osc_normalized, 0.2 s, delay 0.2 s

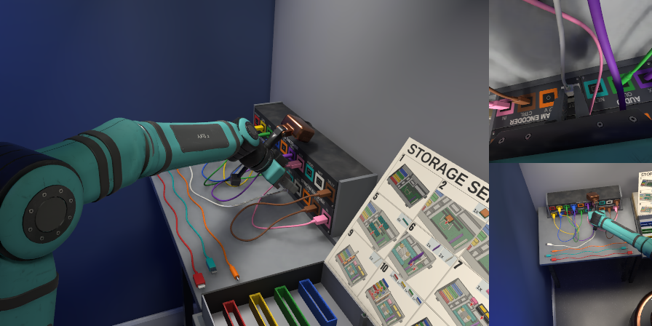R 837 -279 60, 42 -55 -72, 80 61 0, 14. Camera -97 -401 641, 85 23 -48, 27 -96 2

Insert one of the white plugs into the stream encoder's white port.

[-0.015, 0.017, 0.002, 0.000, 0.000, -0.001, 0.99]
